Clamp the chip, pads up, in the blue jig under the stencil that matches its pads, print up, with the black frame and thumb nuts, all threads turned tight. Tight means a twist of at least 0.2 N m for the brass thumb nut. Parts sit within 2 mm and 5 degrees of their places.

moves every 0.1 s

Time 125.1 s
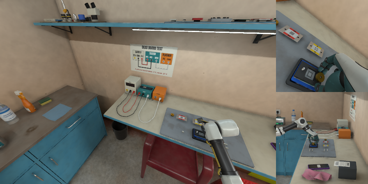C534 R610650351500600500549500587030t514524624i524569625m506570625r490541565l478539558e583626254

R500498499t501497500i500503500m500503500r500500501l501500501
R500495500500499500500
R500491500500498500500m500502500
R499485500500495500500
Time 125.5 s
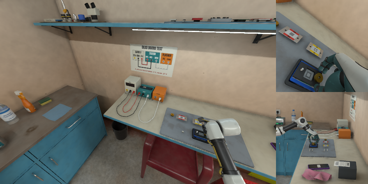C534 R610648351500600500547500588035t515521624i524572625m506572625r490541566l479539559e584625254

R497481501500493500500
R488484513500491500500
R477491526500490500500
R469496535500489500500
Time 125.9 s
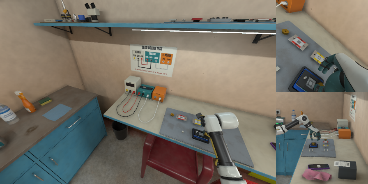C534 R605643357500600500537500593036t515521624i524572625m506572625r490541566l479539559e581624261

R467498538500487500500
R468498537500485500500
R468498536501483500500
R468498535501482500500
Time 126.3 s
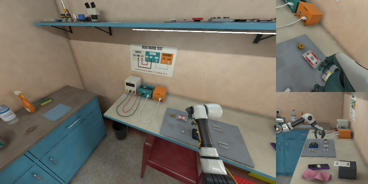C535 R593643372499600499516501599036t515521624i524572625m506572625r490541566l479539559e569621276

R468498535501482500500
R468498535501483500500
R468498536501484500500
R469499535500486499500
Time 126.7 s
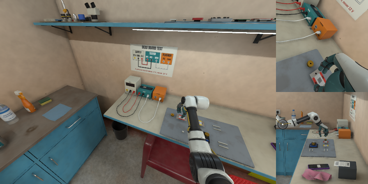C535 R578643390499600499487501599036t515521624i524572625m506572625r490541566l479539559e561612290

R470501533500488500500
R477505524501491500500
R486508514501495500500
R494506505501498500500
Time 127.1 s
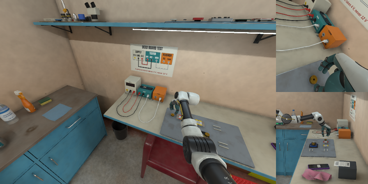C535 R570647399499600499476501597036t515521624i524572625m506572625r490541566l479539559e555600300

R498501501
R499499499
hold
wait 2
R499506498
